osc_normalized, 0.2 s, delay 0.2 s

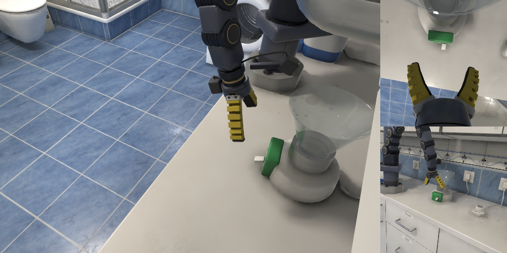R 278 -226 124, 23 29 -93, 80 -60 1, 75. Camera 635 -440 499, -68 20 -70, 26 96 2

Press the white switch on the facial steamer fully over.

[0.000, -0.005, 0.007, -0.007, -0.003, 0.000, -1.00]
